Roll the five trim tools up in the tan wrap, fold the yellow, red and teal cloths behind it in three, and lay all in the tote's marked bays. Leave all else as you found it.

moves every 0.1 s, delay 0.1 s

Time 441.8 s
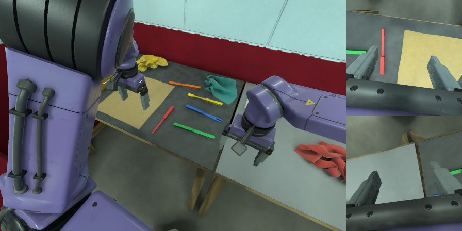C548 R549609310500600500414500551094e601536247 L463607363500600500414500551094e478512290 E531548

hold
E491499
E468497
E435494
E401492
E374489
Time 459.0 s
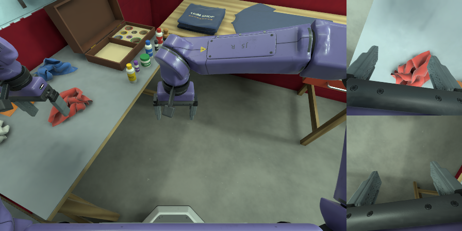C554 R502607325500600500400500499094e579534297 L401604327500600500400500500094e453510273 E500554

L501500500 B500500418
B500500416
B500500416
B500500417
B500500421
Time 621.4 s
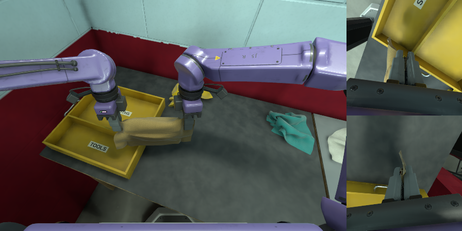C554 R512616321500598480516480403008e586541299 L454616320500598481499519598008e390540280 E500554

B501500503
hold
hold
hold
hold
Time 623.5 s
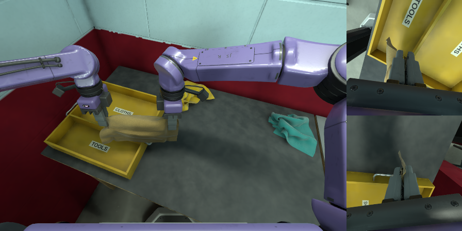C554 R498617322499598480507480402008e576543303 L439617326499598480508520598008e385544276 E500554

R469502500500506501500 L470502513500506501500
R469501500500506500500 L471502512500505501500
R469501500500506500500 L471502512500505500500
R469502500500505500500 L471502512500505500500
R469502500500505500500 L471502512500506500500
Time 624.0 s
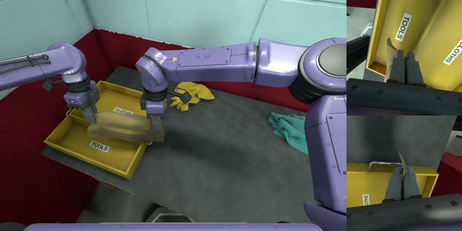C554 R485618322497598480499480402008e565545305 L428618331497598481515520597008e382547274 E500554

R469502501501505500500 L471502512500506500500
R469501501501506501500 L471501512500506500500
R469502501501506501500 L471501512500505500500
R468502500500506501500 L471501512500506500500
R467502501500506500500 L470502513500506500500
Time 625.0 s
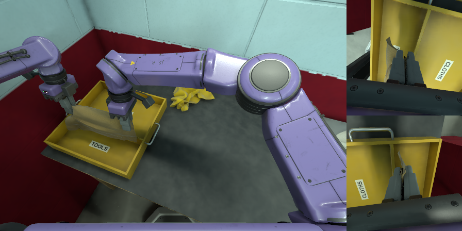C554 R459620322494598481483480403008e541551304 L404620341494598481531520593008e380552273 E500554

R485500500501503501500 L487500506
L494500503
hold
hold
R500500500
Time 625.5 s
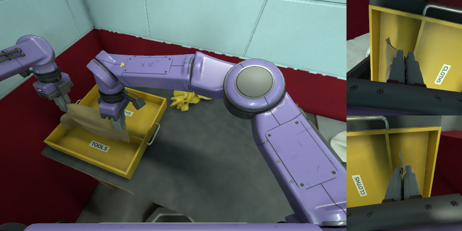C554 R454620322493598482481481404008e535553302 L399620343493598482534519592008e379553273 E500554

hold
hold
hold
hold
hold
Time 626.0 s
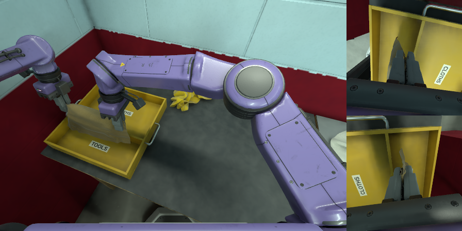C554 R454620322493598482481481404008e535553302 L399620343493598482534519592008e379553273 E500554

hold
hold
hold
hold
hold
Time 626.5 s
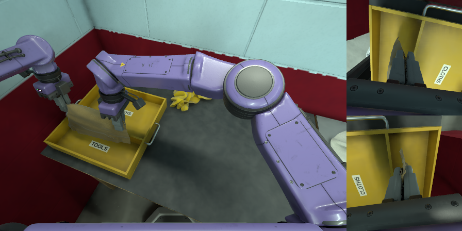C554 R454620322493598482481481404008e535553302 L399620343493598482534519592008e379553273 E500554

hold
hold
hold
hold
hold
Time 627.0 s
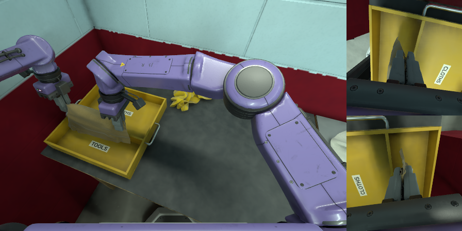C554 R454620322493598482481481404008e536553302 L399620343493598482534519592008e379553273 E500554

hold
hold
hold
hold
hold
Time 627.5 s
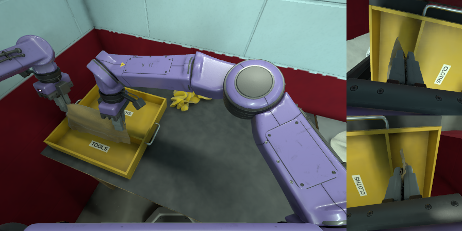C554 R454620322493598482481481404008e536553302 L399620343493598482534519592008e379553273 E500554

hold
hold
hold
hold
hold
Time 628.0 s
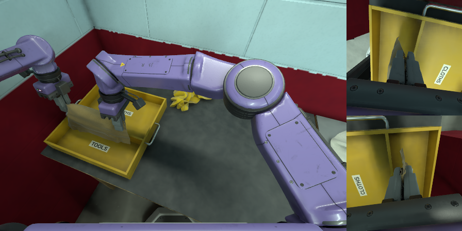C554 R454620322493598482481481404008e536553302 L399620343493598482534519592008e379553273 E500554

hold
hold
hold
hold
hold
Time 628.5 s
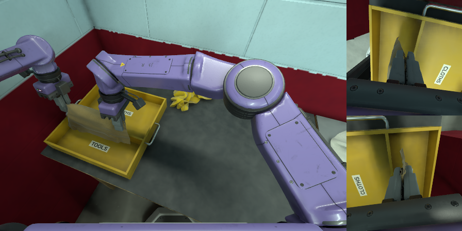C554 R454620322493598482481481404008e536553302 L399620343493598482534519592008e379553273 E500554

R500505500 L500505500
R500512500 L500512500
R500523499 L500522500
R500530499 L500530500
R499534498 L500533499
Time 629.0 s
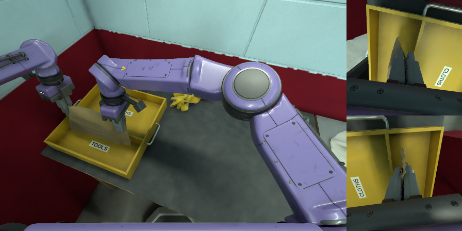C554 R454624322493598482481481404008e535554302 L399624343493598482534520592008e379554274 E500554

R499533497 L500533498
R498528494499500500500 L499528495500500500500
R497522490 L497522491499500500500
R495517486 L496517486
R494514483499500501500 L494514483498500501500
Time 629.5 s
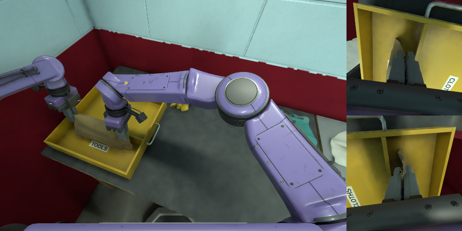C554 R453635320493598481480480404008e534561303 L398635341493598481534520592008e379558275 E500554

R494513483498500501500 L494513483498500501500
R494513483 L494512484
R495512486498500501500 L495512485498500501500
R495512486498500501500 L495512485497500501500
R495513486498500501500 L495513486
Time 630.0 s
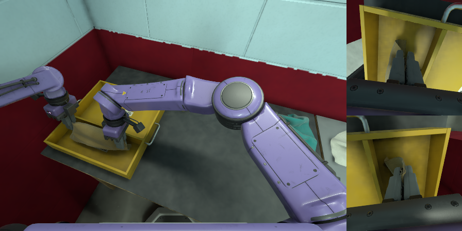C554 R451641314492597479481478404008e533564303 L396641335492597479534523591008e377560271 E500554

R495514486498500501500 L495514487
R495515486 L495515486e494510492
R495516486 L495516486
R495517487 L496517487
R496518489 L496517489
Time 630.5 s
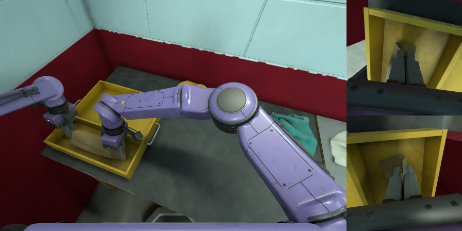C554 R449647309491597477481475405008e532567303 L394647330491597477533525591008e375563269 E500554

R498517492 L498517492
R499516495 L498516494
R499513497 L499513497
R499511498 L500511498
L500507499
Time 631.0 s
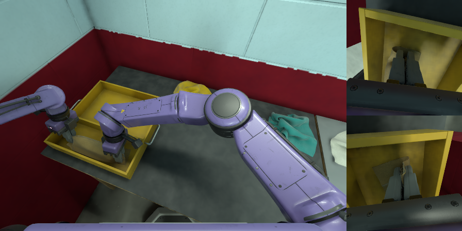C554 R448653306491597477481475405008e530571303 L393653327492597477533525591008e374565267 E500554

hold
hold
hold
hold
hold
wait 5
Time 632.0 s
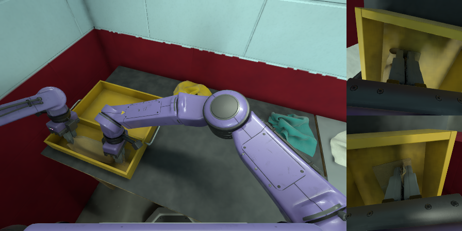C554 R448654306491597477481475405008e530572303 L393654327492597477533525591008e374565268 E500554

hold
hold
hold
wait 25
R501500500500500500508 L500500501500500500510
R502500501500500500524 L499500501500500500524
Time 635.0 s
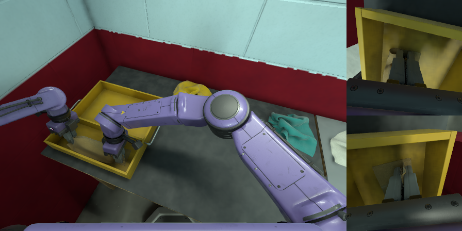C554 R448654306491597477481475405008e530572303 L393654327492597477533525591008e374565268 E500554

R504499501 L498499503
R505500502 L497501503
R505497502 L496498505
R505494501500500499503 L496495505500500500503
R505489501501500499500 L495490505
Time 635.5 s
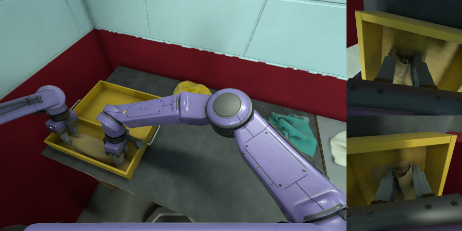C554 R449653306491597477481476405035e531571303 L392653328492597477533524591034e374565268 E500554

R506485500 L495486505501500500500
R507482501502500499500e508483502 L495482505502500499500
R508478501503500499500e508479502 L497478505503500499500e496497490
R510471504504500499500e509473501 L499470507504500499500e495497489
R511464506505500498500 L502464509505500498500
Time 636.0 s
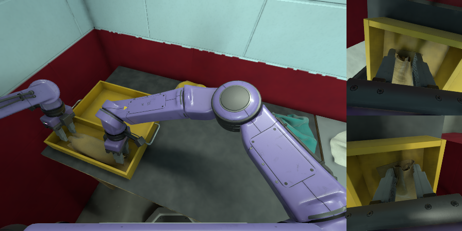C554 R452648307492598479481478404035e534567304 L391648330493598479534522592034e373564267 E500554

R512461508505500498500 L503461510506500498500
R511463507505500498500 L504464509505500498500
R508474506 L503474507
R504486503502500499500
hold
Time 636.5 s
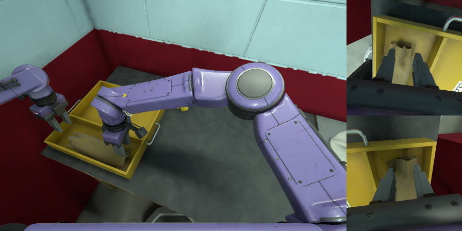C554 R456634310494599486480485403035e538556304 L391634333495599486534515593034e372562263 E500554

hold
hold
hold
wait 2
B501500496
B502500484
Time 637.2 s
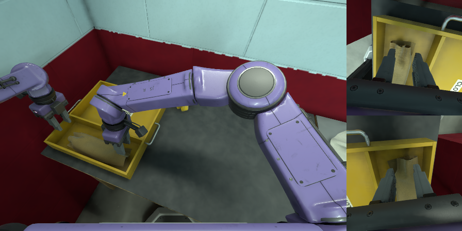C554 R456634310495599486480485403035e538555304 L392634334495599485534515593034e372562263 E500554

R501500500 B505500467
L502499501500501500500 B507500449
R503500502 L503499502 B509499437
R503500502 B510499431
L502499501 B510499431
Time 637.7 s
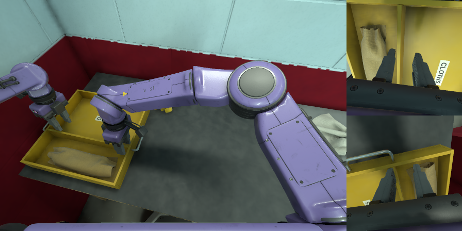C554 R456634310495599486480485403035e536555304 L392634334495599486535515593034e371562259 E500554

L501500500 B509499436
B508500445
L500500499 B506500459
L499500499 B504500476
L498500498
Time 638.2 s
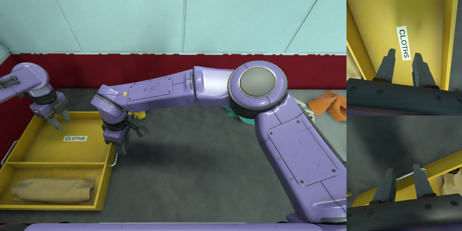C554 R456634310495599486480485403035e537555304 L392634334495599485535516592034e371561261 E500554

R498499498
hold
L499499499
hold
hold
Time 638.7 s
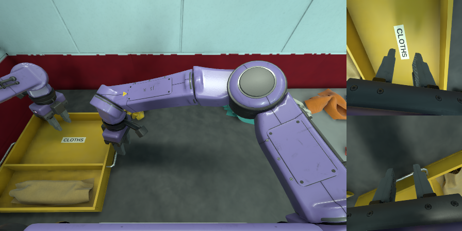C554 R456634310495599486480485403035e538555304 L392634334495599486535515593034e372562263 E500554

hold
hold
R502500500500499500503 L501500500500499500503
R504500502500498500500 L503499500500498500500
R509499504501496500500 L505499500501496500500
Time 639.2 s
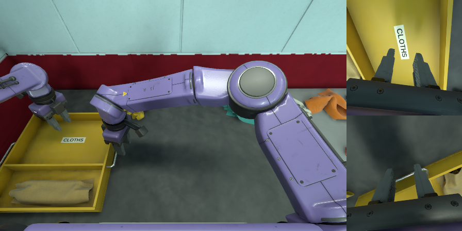C554 R456634310495599486480485403038e538555304 L392634334495599486534515593037e372562263 E500554

R512499505501494500500 L507499500501495500500
R517498507502491500500 L510499500502493500500
R521498509502489500500 L512498500502491500500
R526498511503487500503 L515498501503488500503
R529498513503485500500 L516497501503486500500
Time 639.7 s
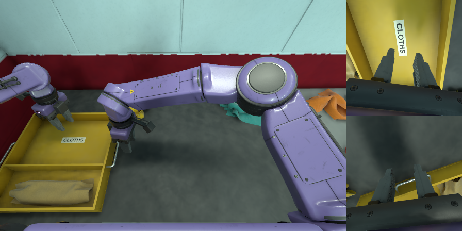C554 R462633312496599487490487401039e542553305 L395633334496599487526513595037e372561263 E500554

R533498514503483499500 L518497501503485499500
R535497515503481499500 L520497500503484499500
R538497516504479499500 L521497500504483499500
R540497518504478499500 L522497500504481500500
R542497518504477499500 L523497501504480500503
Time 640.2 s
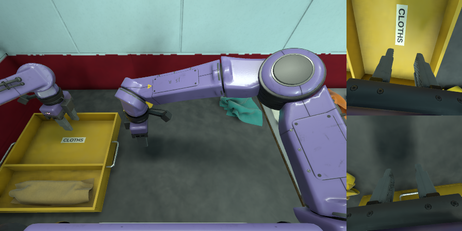C554 R475632318499600491514492401041e552550306 L402632334499600491506509599040e372560263 E500554

R543497519504476499503 L524497501504480500500
R543497519504475499500 L525497501505479499500
R544497519505475500500 L525497501505479499500
R544496519505475500500 L525496501505479499500
R544496519505475499500 L524496501504479499500e502497503
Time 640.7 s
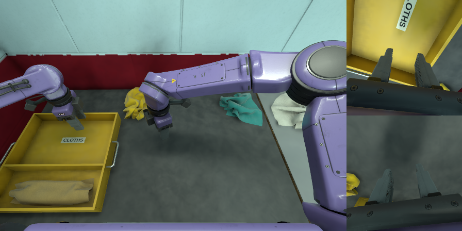C554 R491631326501600497546497411044e564546305 L411631335501600498478503598043e373558263 E500554

R543497519504476499500 L523497501504479500503
R541497519504477499503 L523497501504480500500
R540497518504478499500 L522497501504481500500
R538497517504479499500 L521497501504482499500
R536497516504480499500 L520497500504483499500
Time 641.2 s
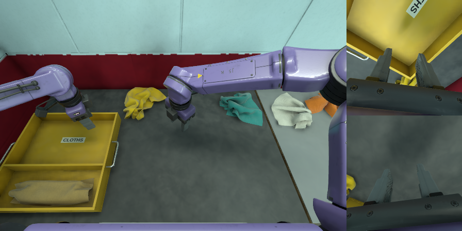C554 R508630333502600504571501430047e578543302 L420630335501600503453497588046e374556265 E500554

R533497515504481500500 L518497500504484499500
R530498513503483500500 L516498500503486500503
R527498512503486500503 L515498501503487500500
R523498510502488499500 L513498501502490500500
R519499508502490499500 L511498501502491499500
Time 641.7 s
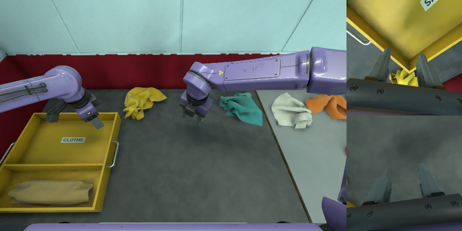C554 R520629339500600509586504449050e588543299 L427629335500600508436494576049e376553267 E500554

R514499506501493499500 L507498500
R509499504501495500500e505496496 L505499500501496500500
R505499503e502496498 Le500502501
hold
hold
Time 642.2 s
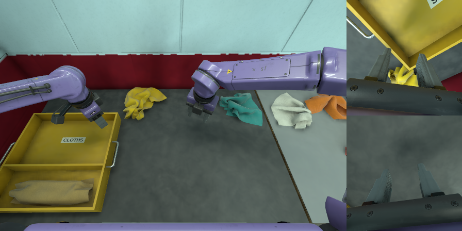C554 R524628341500600510590504456050e592542297 L429628336500600510430493571049e377552268 E500554

hold
hold
R498500502501499500500 L502501501
R496502505501497500497 L504501502
R492504511502494500500 L508502505
R487506517503490499497 L512503508499500500500
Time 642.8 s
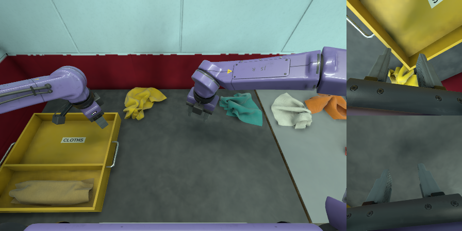C554 R524629342500599511590505457049e591542297 L430629336500600510430493571049e377553269 E500554

R483507524504487499500 L517505511
R479509529505484499500 L521506513498501500500
R475511534507481499500 L524508515
R472512538508479499497 L526508517498502500497
R470513540508477499500 L528509518498502500497
